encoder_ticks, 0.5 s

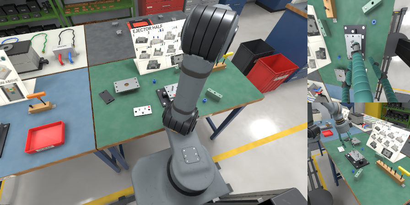R joints 7 40 -1 128 2 49 -22, 457 -202 195, 27 -3 -96, -73 -66 -18, 73. Torso joints 774. Base. Camera 9 147 747, 54 -18 -82, -31 -95 0
2133,2498,2033,3503,2074,2611,1802,73,774,0,0,2048

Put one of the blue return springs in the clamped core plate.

1949,2509,2194,3544,2455,2260,2068,47,774,0,0,2048
